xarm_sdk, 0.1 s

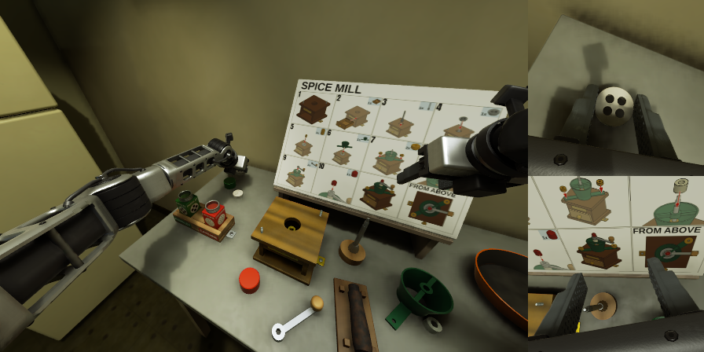R 421 -273 1067, 61 -8 -78, -14 -99 -1, 61. L 736 160 863, 65 -13 -75, -20 -98 0, 36. Base. Camera 128 8 1268, 81 7 -58, 9 -100 0
right.set_servo_cartesian([420.9, -273.4, 1066.5, -179.3, -38.3, -8.7])
right.set_gripper_position(473)
left.set_servo_cartesian([736.2, 159.7, 862.6, -179.9, -41.8, -11.5])
left.set_gripper_position(275)
base.move(0.0, 0.0, 0.0)

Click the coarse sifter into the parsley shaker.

right.set_servo_cartesian([420.8, -273.4, 1066.6, -179.3, -38.3, -8.7])
left.set_servo_cartesian([716.4, 168.1, 900.6, -180.0, -41.7, -11.4])
left.set_gripper_position(187)
base.move(0.1, -0.1, 0.0)
